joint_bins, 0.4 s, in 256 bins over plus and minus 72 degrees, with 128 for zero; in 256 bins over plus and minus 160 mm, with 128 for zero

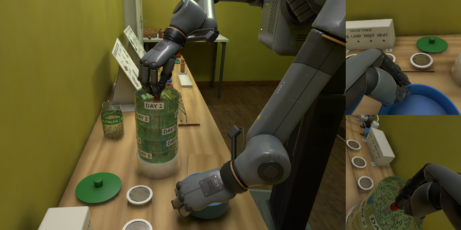R joints 103 -5 -93 70 63 -46 64, 480 358 1042, 8 1 -100, 66 75 6, 0, tips 15 46 122, 24 52 124, 6 51 124, -13 52 121. L joints 53 102 -121 104 95 28 45, 393 538 846, 28 -45 -85, -87 -50 -2, 0, tips 16 -40 123, 24 -51 125, 6 -51 124, -13 -47 120. Torso joints 723. Base. Camera 384 983 1273, 8 -90 -43, -100 -9 1

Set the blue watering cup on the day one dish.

131 131 133 133 130 124 127 19 124 94 143 130 150 137 128 143 133 127 135 128 134 152 137 147 110 110 138 1 129 128 128 128 129 127 128 128 128 128 128 128 128 128 128 128
